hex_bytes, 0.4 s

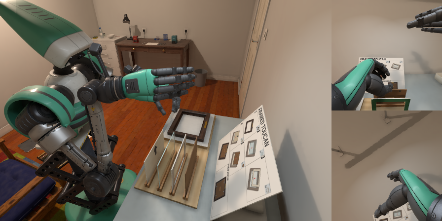R 18 175 431, 83 12 54, 54 -35 -76, 96, tips 15 -12 123, 21 106 124, 4 106 125, -13 107 122, -28 104 102. L -5 355 531, 21 67 -71, -94 35 5, 24, tips 15 -28 124, 21 -66 125, 4 -66 125, -12 -67 122, -27 -69 109. Base. Camera 1463, -2 56 83, 100 4 0

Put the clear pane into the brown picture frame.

80080080080080080000080080080080080080080080080080080080080080080065E96FAC453A683990C11800800800800800800800800800800800800800800800800800800
